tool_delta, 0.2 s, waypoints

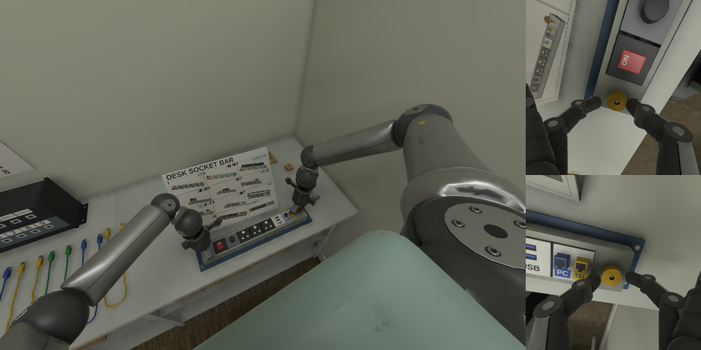R 162 770 455, 4 100 3, 73 -5 69, 30, tips 0 -25 145, 23 103 129, 0 23 147, -23 97 134. L -219 769 281, -2 100 4, 63 5 -78, 30, tips 0 25 145, 23 -100 132, 0 -22 146, -23 -102 129. Base. Head -30 50. Camera 839, 0 77 64, 100 0 0

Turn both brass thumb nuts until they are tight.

R500500504500500501491t500504500i500500500m500495500r500505496 L500503505500500501497t500501500i500497497m500503500r500500500 B500500500
